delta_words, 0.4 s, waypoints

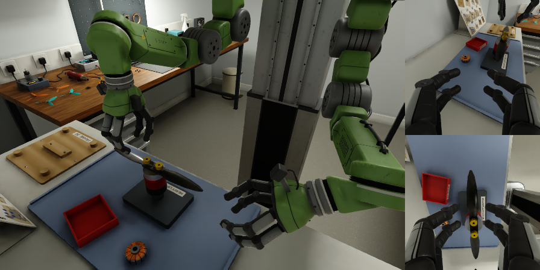R -182 351 499, 0 100 0, 57 0 82, 47, tips 18 -32 147, 18 31 147, -18 31 147, -18 -31 147. L 60 396 302, -85 50 15, 18 0 98, 49, tips 18 34 146, 18 -30 146, -18 -30 146, -18 30 146. Base. Camera 549, 0 56 83, 100 0 0

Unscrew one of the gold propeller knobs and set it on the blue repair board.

R right 20 down 4 near 13 cw 1 close 25t500509500i500492500m500492500r500507500 L left 33 down 41 away 57 tipaway 3 cw 2 tipleft 16 open 23t500509501i500486501m500486501r500514501 B500500500
